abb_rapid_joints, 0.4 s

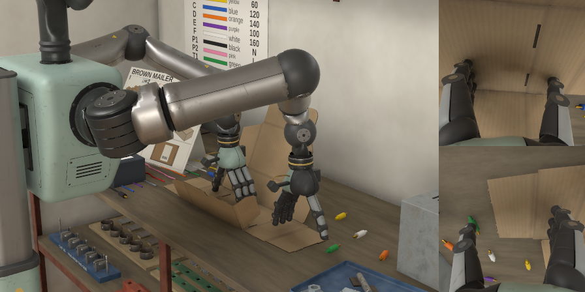R joints 109 32 -125 96 -67 12 61, 554 -234 889, 0 -7 -100, 0 100 -7, 126, tips 0 -76 145, 23 74 146, 0 73 147, -23 74 146. L joints 102 16 -118 86 -64 11 71, 576 85 868, 4 -1 -100, 0 100 -1, 126, tips 0 76 145, 23 -74 147, 0 -74 147, -23 -74 146. Torso joints 713. Base. Camera -546 -1417 1591, 56 77 -30, 81 -59 -1
T_ROB_R: MoveAbsJ [109.1,31.8,-125.4,95.6,-67.3,11.8,61.2], vmax, fine, tool0;
T_ROB_R: g_MoveTo 126.1;
T_ROB_R: Set_thumb [0.0,-75.6,145.2];
T_ROB_R: Set_index [23.0,74.0,146.4];
T_ROB_R: Set_middle [0.0,73.4,146.8];
T_ROB_R: Set_ring [-23.0,74.5,146.3];
T_ROB_L: MoveAbsJ [101.7,16.0,-118.3,86.3,-64.2,10.5,70.6], vmax, fine, tool0;
T_ROB_L: g_MoveTo 126.1;
T_ROB_L: Set_thumb [0.0,76.0,145.4];
T_ROB_L: Set_index [23.0,-74.0,147.0];
T_ROB_L: Set_middle [0.0,-73.6,146.7];
T_ROB_L: Set_ring [-23.0,-74.3,146.5];
Set_torso [713.1];
Set_base [0.0,0.0,0.0];

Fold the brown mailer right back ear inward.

T_ROB_R: MoveAbsJ [105.1,21.0,-129.7,65.7,-68.8,25.1,43.7], vmax, fine, tool0;
T_ROB_R: Set_thumb [0.0,-75.0,145.3];
T_ROB_R: Set_index [23.0,73.9,146.5];
T_ROB_R: Set_middle [0.0,73.8,146.7];
T_ROB_R: Set_ring [-23.0,74.3,146.8];
T_ROB_L: MoveAbsJ [100.8,15.1,-119.1,85.7,-64.2,9.4,71.0], vmax, fine, tool0;
T_ROB_L: g_MoveTo 116.6;
T_ROB_L: Set_thumb [0.0,67.0,148.3];
T_ROB_L: Set_index [23.0,-58.9,152.0];
T_ROB_L: Set_middle [0.0,-72.4,147.2];
T_ROB_L: Set_ring [-23.0,-74.4,146.9];
Set_torso [712.1];
